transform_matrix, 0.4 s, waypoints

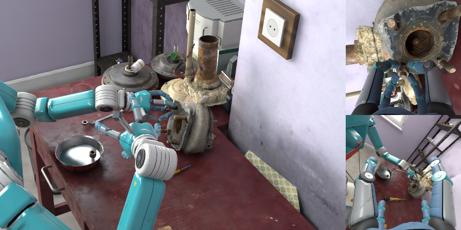R 372 -269 377, 16 94 -29, 96 -23 -19, 126, tips 0 -73 123, 72 0 123, 0 72 123, -72 0 123. L 673 55 124, 93 -23 -30, -37 -68 -63, 28, tips 0 22 123, 21 0 123, 0 -20 123, -20 0 123. Camera -99 -1242 1227, 41 68 -60, 87 -49 5
right matrix: 0.246 0.955 0.165 0.372 0.244 -0.226 0.943 -0.269 0.938 -0.191 -0.289 0.377; gripper: 0.126; thumb: 0.000 -0.073 0.123; index: 0.072 0.000 0.123; middle: 0.000 0.072 0.123; ring: -0.072 0.000 0.123
left matrix: 0.058 -0.369 0.928 0.673 -0.698 -0.679 -0.226 0.055 0.714 -0.635 -0.297 0.124; gripper: 0.028; thumb: 0.000 0.022 0.123; index: 0.021 0.000 0.123; middle: 0.000 -0.020 0.123; ring: -0.020 0.000 0.123

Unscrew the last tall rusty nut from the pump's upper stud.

right matrix: 0.245 0.955 0.165 0.371 0.245 -0.225 0.943 -0.269 0.938 -0.191 -0.289 0.377
left matrix: -0.254 -0.279 0.926 0.673 -0.966 0.125 -0.227 0.056 -0.052 -0.952 -0.301 0.124; gripper: 0.036; thumb: 0.000 0.026 0.123; index: 0.025 0.000 0.123; middle: 0.000 -0.024 0.123; ring: -0.025 0.000 0.123
